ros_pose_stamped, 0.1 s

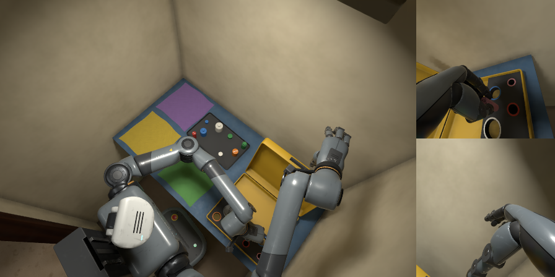R 648 -205 565, 44 16 -88, 83 29 47, 96, tips 17 -13 122, 29 106 123, 6 107 125, -18 107 121. L 371 -282 118, 0 1 -100, -63 77 1, 8, tips 17 -33 123, 24 -58 125, 6 -58 125, -14 -43 56. Camera 189 -209 1261, 27 33 -91, 77 -63 0
right_pose: {position: {x: 0.6482, y: -0.2052, z: 0.5649}, orientation: {x: 0.563, y: 0.790, z: 0.201, w: 0.138}}
right_gripper: {position: 0.0960}
right_thumb: {thumb_x: 0.0168, thumb_y: -0.0127, thumb_z: 0.1220}
right_index: {index_x: 0.0291, index_y: 0.1060, index_z: 0.1235}
right_middle: {middle_x: 0.0056, middle_y: 0.1069, middle_z: 0.1246}
right_ring: {ring_x: -0.0180, ring_y: 0.1068, ring_z: 0.1211}
left_pose: {position: {x: 0.3712, y: -0.2817, z: 0.1183}, orientation: {x: 0.336, y: -0.942, z: -0.005, w: 0.001}}
left_gripper: {position: 0.0081}
left_thumb: {thumb_x: 0.0167, thumb_y: -0.0335, thumb_z: 0.1233}
left_index: {index_x: 0.0245, index_y: -0.0579, index_z: 0.1249}
left_middle: {middle_x: 0.0056, middle_y: -0.0583, middle_z: 0.1246}
left_ring: {ring_x: -0.0136, ring_y: -0.0431, ring_z: 0.0560}

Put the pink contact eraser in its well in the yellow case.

right_pose: {position: {x: 0.6481, y: -0.2052, z: 0.5647}, orientation: {x: 0.563, y: 0.790, z: 0.201, w: 0.138}}
right_thumb: {thumb_x: 0.0168, thumb_y: -0.0126, thumb_z: 0.1220}
right_index: {index_x: 0.0291, index_y: 0.1059, index_z: 0.1235}
left_pose: {position: {x: 0.3637, y: -0.3277, z: 0.1179}, orientation: {x: 0.302, y: -0.953, z: 0.000, w: 0.000}}
left_gripper: {position: 0.0000}
left_thumb: {thumb_x: 0.0182, thumb_y: -0.0460, thumb_z: 0.1194}
left_index: {index_x: 0.0239, index_y: -0.0512, index_z: 0.1229}
left_middle: {middle_x: 0.0056, middle_y: -0.0523, middle_z: 0.1221}
left_ring: {ring_x: -0.0134, ring_y: -0.0432, ring_z: 0.0560}
